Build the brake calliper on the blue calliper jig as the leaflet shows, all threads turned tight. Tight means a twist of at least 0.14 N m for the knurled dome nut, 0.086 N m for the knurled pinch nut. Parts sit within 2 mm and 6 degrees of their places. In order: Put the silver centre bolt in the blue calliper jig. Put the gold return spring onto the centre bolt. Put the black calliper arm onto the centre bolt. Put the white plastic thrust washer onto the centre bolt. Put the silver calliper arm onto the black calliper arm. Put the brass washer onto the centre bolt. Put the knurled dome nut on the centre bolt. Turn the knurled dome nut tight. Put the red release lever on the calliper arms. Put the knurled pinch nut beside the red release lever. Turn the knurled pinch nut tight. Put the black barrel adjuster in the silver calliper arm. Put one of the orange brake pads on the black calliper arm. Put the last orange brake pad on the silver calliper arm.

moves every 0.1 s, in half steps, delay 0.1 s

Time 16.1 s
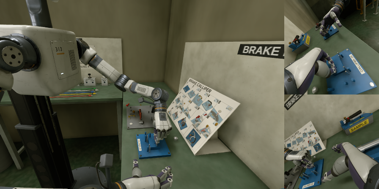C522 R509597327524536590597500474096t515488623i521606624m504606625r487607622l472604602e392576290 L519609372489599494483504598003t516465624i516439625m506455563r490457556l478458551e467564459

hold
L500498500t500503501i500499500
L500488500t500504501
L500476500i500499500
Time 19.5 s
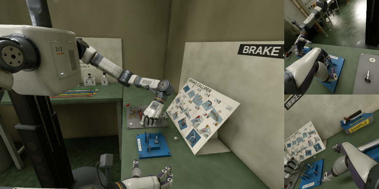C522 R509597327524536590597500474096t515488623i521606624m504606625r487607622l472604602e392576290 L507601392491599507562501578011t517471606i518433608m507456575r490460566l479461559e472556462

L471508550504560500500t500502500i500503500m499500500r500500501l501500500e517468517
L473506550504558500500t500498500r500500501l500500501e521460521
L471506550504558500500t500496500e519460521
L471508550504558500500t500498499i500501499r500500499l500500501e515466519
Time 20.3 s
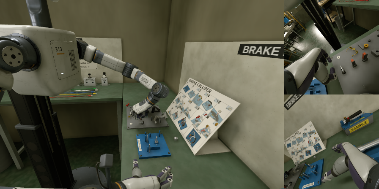C522 R509597327524536590597500474096t515488623i521606624m504606625r487607622l472604602e392576290 L496604413500599514600499507009t517471606i518436607m506457574r490460566l478461560e478544469

L471508550504560500500t500500501i500500501r500500501l501500500e515450517
L471506550504560500500t500499500i500502500r500500499e511456519
L471506550504560500500t501500500i500500501r500500501e509456519
L471506550504556500500e507462516
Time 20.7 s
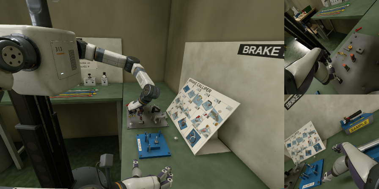C522 R509597327524536590597500474096t515488623i521606624m504606625r487607622l472604602e392576290 L491606422506599515596498471009t517470606i518436608m507457574r490460566l479461559e481535474

L471508548504554500500i500499500
L473508546502552500500
L478508539502546500500e501478516
L480506535502540500500e506466504
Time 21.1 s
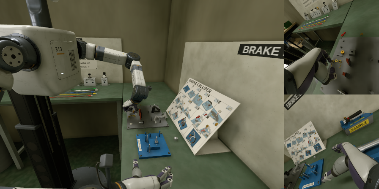C522 R509597327524536590597500474096t515488623i521606624m504606625r487607622l472604602e392576290 L485607433513598513575499434009t518470606i518436608m507457574r490460566l479461559e481529478

L484508527502534500500
L487510523502530500500
L491514517502522500500
L493516512502514500500
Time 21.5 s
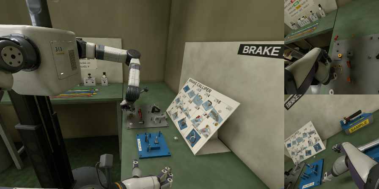C522 R509597327524536590597500474096t515488623i521606624m504606625r487607622l472604602e392576290 L482609438516598511558500418009t518470606i518436608m507457574r490460566l479461559e482524480

L498512504
L500506500500502500500
hold
hold
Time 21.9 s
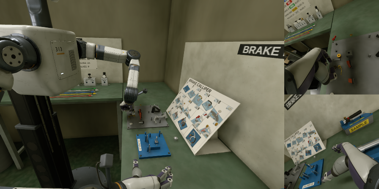C522 R509597327524536590597500474096t515488623i521606624m504606625r487607622l472604602e392576290 L482611439516598510554500416009t518470606i518436608m507457574r490460566l479461559e482525480

hold
L500510500500500502500
L500520500
L500526500500500502500
L500526500498500502500
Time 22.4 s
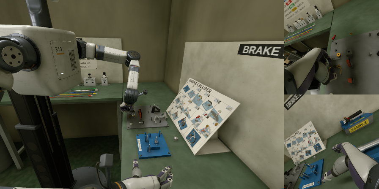C522 R509597327524536590597500474096t515488623i521606624m504606625r487607622l472604602e392576290 L482614439515598510554500416009t518470606i518436608m507457574r490460566l479461559e481527480

L500522500
L500518500
hold
L500504500
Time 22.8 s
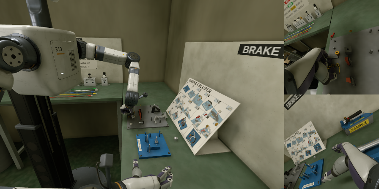C522 R509597327524536590597500474096t515488623i521606624m504606625r487607622l472604602e392576290 L482618439514599509554500416009t518470606i518436608m507457574r490460566l479461559e481529479

hold
Lt500495500i501505500
hold
Li500505500
Li500505500
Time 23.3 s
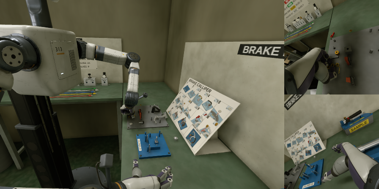C522 R509597327524536590597500474096t515488623i521606624m504606625r487607622l472604602e392576290 L482618439514599509554500416002t518466606i519440608m507457574r490460566l479461559e481529479

Li500505500
Lt499503500i500501500
Lt500500499i501502498m499500499r500500499l500500499
Lt500498498m500500497r500500497l500500497
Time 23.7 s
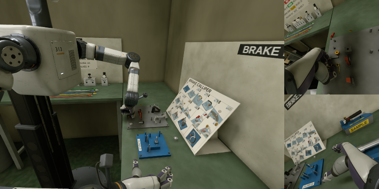C522 R509597327524536590597500474096t515488623i521606624m504606625r487607622l472604602e392576290 L482618439515599509554500416002t518467606i518443608m507457574r490460566l479461559e481529479

Lt501496498i501504498
Lm500500497r500500497
Lt500497499m500500497r500500497l501500498
Lm500500497r500500497l501499498
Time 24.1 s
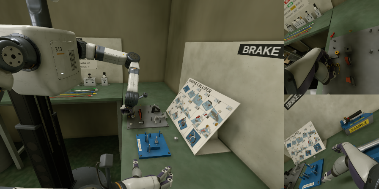C522 R509597327524536590597500474096t515488623i521606624m504606625r487607622l472604602e392576290 L482618439514599509554500416001t518466606i519443608m506457570r490460563l479461556e481529479

Lm500500497r500500497l500499498
L500498500
L500482500500498500500m500500497r500499498l500499498
L500462500500492500500
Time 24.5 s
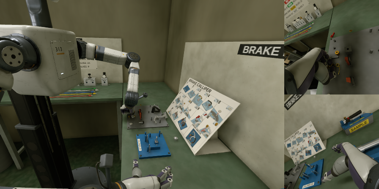C522 R509597327524536590597500474096t515488623i521606624m504606625r487607622l472604602e392576290 L482618439514599509554500416001t518466606i519444608m506457567r490460560l479460554e481529479

L502442498500484500500
L504432496500476500500m500499499r499499498e503462512
L507442490500470500500
L509460485500464500500
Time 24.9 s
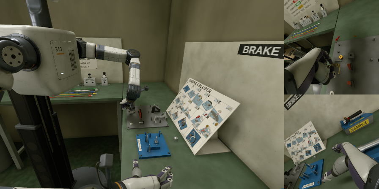C522 R509597327524536590597500474096t515488623i521606624m504606625r487607622l472604602e392576290 L482606438514598511564500423001t518466606i519444608m507456565r490459558l479459553e481524482

L511476481502460502500
L513486481502460502500
L513490479500460500500
L513494477500460498500
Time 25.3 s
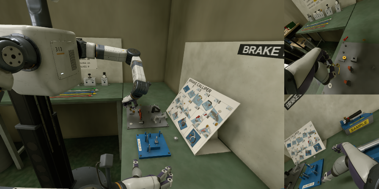C522 R509597327524536590597500474096t515488623i521606624m504606625r487607622l472604602e392576290 L484601435510598514580501440001t517466606i519444608m507456565r490458558l479459552e482523482

L513496477500460500500
L513498477500460500500
L513500477498460500500e500504496
L513500477498460500500
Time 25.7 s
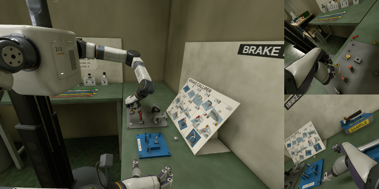C522 R509597327524536590597500474096t515488623i521606624m504606625r487607622l472604602e392576290 L487600430505598517595501468001t517466606i519444608m507456565r490458558l479459552e482525480

L513500479500460500500
L513500479500460500500
L513500477500460498500
L513500477500460498500
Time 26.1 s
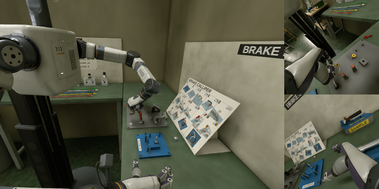C522 R509597327524536590597500474096t515488623i521606624m504606625r487607622l472604602e392575290 L489600426501598518600501492001t517466606i519444608m507456565r490458558l479459552e482526480

L513500477500460500500
L515500479500460500500e498500506
L513500479498460500500
L513500479498460500500
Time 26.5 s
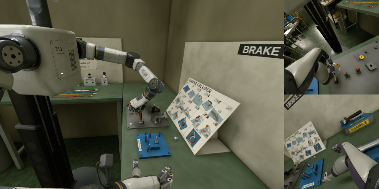C522 R509597327524536590597500474096t515488623i521606624m504606625r487607622l472604602e392576290 L492600421496598518597500523001t517466606i519444608m507456565r490458558l479459552e481528480

L513500479500460500500
L513500479500460500500
L513500479500460500500
L513500479500462498500
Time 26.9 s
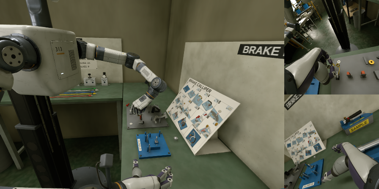C522 R509597327524536590597500474096t515488623i521606624m504606625r487607622l472604602e392576290 L494600417491598515587500549001t517466606i519444608m507456565r490458558l479459552e480529482

L513500481500460498500e495498516
L511500481498460500500e495496518
L511498481498460500500
L511500479500460500500
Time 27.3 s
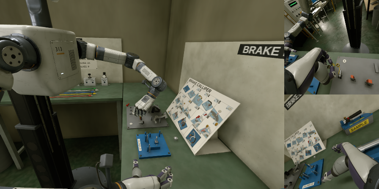C522 R509597327524536590597500474096t515488623i521606624m504606625r487607622l472604602e392576290 L497600412487598512570500571001t517466606i519444608m507456565r490458558l479459552e479529484

L513500479500460500500
L513500481500460500500
L511500481500460498500
L511500481500460498500
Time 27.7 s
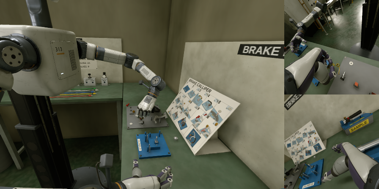C522 R509597327524536590597500474096t515488623i521606624m504606625r487607622l472604602e392576290 L499600408484598509548500588001t517466606i519444608m507456565r490458558l479459552e478530487

L511500481498460500500e495492516
L511500481498460500500
L511500481500460500500
L511500481500460500500
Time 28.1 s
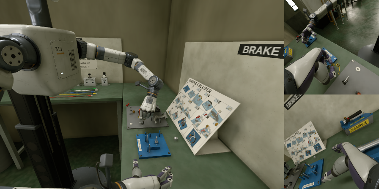C522 R509597327524536590597500474096t515488623i521606624m504606625r487607622l472604602e392575290 L501600404483598504521500598001t517466606i519444608m507456565r490458558l479459552e477528490

L511498481500460498500
L511498481500460498500
L511500481500460498500
L511502481500460500500e504476502
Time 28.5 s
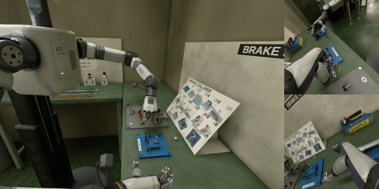C522 R509597327524536590597500474096t515488623i521606624m504606625r487607622l472604602e392575290 L504600400483598499494499600001t517466606i519444608m507456565r490458558l479459552e477527492

L511500481500460500500e508468494
L511498481500460500500e511466489
L511500481500460500500e511462487
L511502481500460500500e513462479
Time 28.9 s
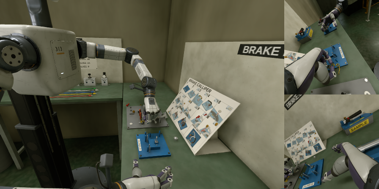C522 R509597327524536590597500474096t515488623i521606624m504606625r487607622l472604602e392575290 L506600396483598495467499594001t517466606i519444608m507456565r490458558l479459552e478521492

L511500479500460500500
L509498481500460500500
L509500479500460500500
L511500481500460500500
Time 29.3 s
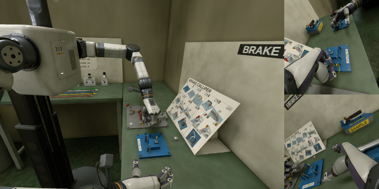C522 R509597327524536590597500474096t515488623i521606624m504606625r487607622l472604602e392575290 L508600392485598491442499582001t517466606i519444608m507456565r490458558l479459552e480515487

L511500479500458500500
L511500481500458498500
L511500479500458498500e501534484
L511500479500460498500
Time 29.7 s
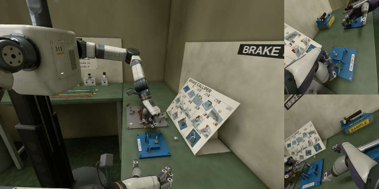C522 R509597327524536590597500474096t515488623i521606624m504606625r487607622l472604602e392575290 L510600388489599487422499563001t517466606i519444608m507456565r490458558l479459552e480522486

L511500479500458500500
L511500481500460500500
L511500481500458500500
L509498479500460498500
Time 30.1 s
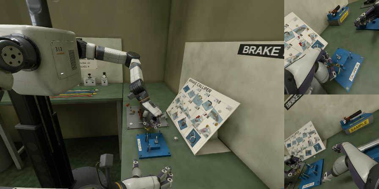C522 R509597327524536590597500474096t515488623i521606624m504606625r487607622l472604602e392576290 L513600384493599484408500538001t517466606i519444608m507456565r490458558l479459552e481528481

L509500479500460500500e507516454
L509500479500462500500
L507502486500474500500
hold
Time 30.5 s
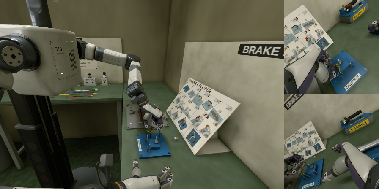C522 R509597327524536590597500474096t515488623i521606624m504606625r487607622l472604602e392576290 L515600379497598483401499512001t517466606i519444608m507456565r490458558l479459552e482531473

hold
hold
hold
L503498490502486500500
